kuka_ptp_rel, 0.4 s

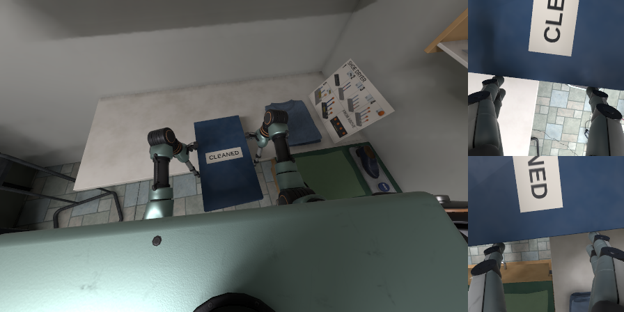R joints 15 -5 85 12 -101 1, 492 -136 140, -3 29 -96, 100 4 -2, 126, tips 0 -76 145, 12 74 147, -12 74 147. L joints 6 -3 96 14 -100 14, 458 152 139, 2 -29 -96, -98 -18 3, 126, tips 0 74 146, 12 -73 147, -12 -74 147. Torso joints 914. Base. Head -6 63. Camera 120 -5 835, 45 -4 -89, -10 -100 0

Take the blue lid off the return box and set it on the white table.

R: PTP_REL {A1 0.48, A2 0.00, A3 -0.86, A4 -0.02, A5 0.24, A6 0.00}
L: PTP_REL {A1 0.46, A2 0.12, A3 -0.76, A4 0.14, A5 0.17, A6 0.01}
SET_base({forward 4.1, left 0.1, turn_left 0.00})
